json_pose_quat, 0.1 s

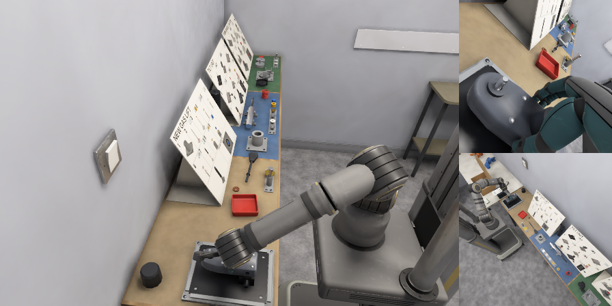R 410 165 74, 4 1 -100, -5 -100 -1, 52, tips 10 7 105, 20 71 106, 5 72 105. Base. Camera 354 669 807, 10 -79 -61, -99 -14 1
{"arm": {"position": [0.410, 0.165, 0.074], "rotation": [0.005, -1.000, 0.024, -0.019], "gripper": 0.052, "thumb": [0.010, 0.007, 0.105], "index": [0.020, 0.071, 0.106], "middle": [0.005, 0.072, 0.105]}, "base": [0.000, 0.000, 0.000]}

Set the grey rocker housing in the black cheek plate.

{"arm": {"position": [0.411, 0.165, 0.069], "rotation": [0.005, -1.000, 0.024, -0.020], "gripper": 0.037, "thumb": [0.013, 0.035, 0.100], "index": [0.019, 0.057, 0.104], "middle": [0.005, 0.058, 0.103]}}
